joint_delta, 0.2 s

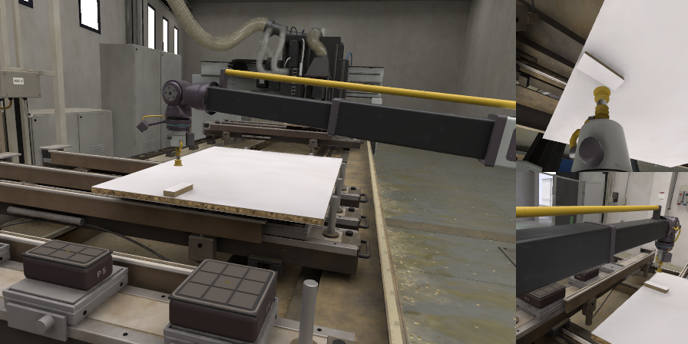R joints 52 94 280 293 0 -94 -52, 691 -833 160, 0 0 -100, 0 -100 0, 40. Torso joints 577. Camera 993 127 368, -49 -85 -21, -87 49 5

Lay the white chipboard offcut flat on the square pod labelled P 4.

R500498500500500503500500
